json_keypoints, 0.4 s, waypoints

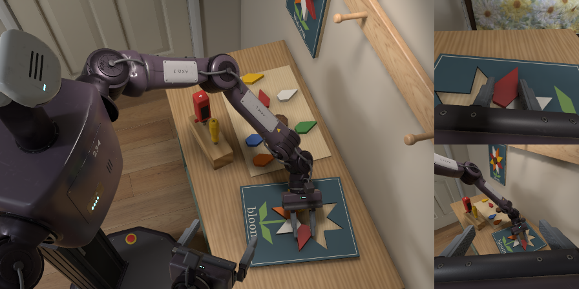R 424 -53 487, 14 91 -39, 99 -10 14, 110. L 598 168 42, 28 -77 -57, -94 -34 0, 41. Base. Camera 525 -348 1340, -17 49 -86, 96 26 -4
{"right": {"points": [406.7, -162.3, 533.9, 359.6, -46.9, 478.3, 487.8, -59.3, 495.9]}, "left": {"points": [564.4, 261.0, 110.1, 569.1, 158.0, 41.6, 626.2, 178.5, 41.7]}, "base": [0.0, 0.0, 0.000]}

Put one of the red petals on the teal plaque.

{"right": {"points": [406.8, -162.5, 533.9, 359.7, -47.1, 478.3, 487.9, -59.5, 495.9]}, "left": {"points": [563.9, 257.8, 104.1, 573.4, 156.5, 35.6, 621.2, 173.7, 35.7]}, "base": [0.1, 0.0, 0.000]}
